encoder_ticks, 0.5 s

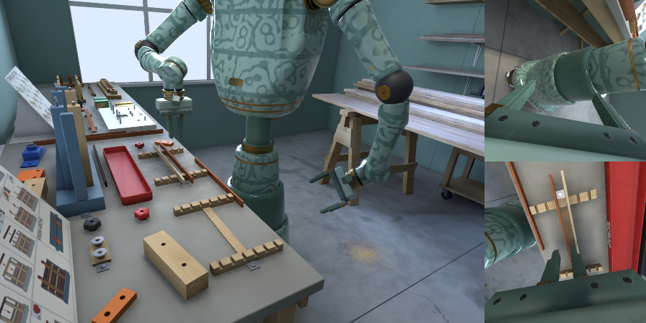R joints 38 39 -79 117 76 -105 39, 285 -143 932, 0 0 -100, 94 -35 0, 20. L joints 1 45 -111 56 -112 -62 38, -7 276 738, 30 -72 -62, -45 -68 58, 110. Torso joints 502. Base. Camera 898 647 1258, -72 -58 -39, -64 77 4
2483,2488,1152,3375,2915,851,2489,20,2056,2562,786,2690,778,1343,2483,110,502,0,0,2048

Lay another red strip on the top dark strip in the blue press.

2421,2454,1141,3244,2794,982,2381,18,2056,2562,786,2689,778,1343,2483,110,502,0,0,2048
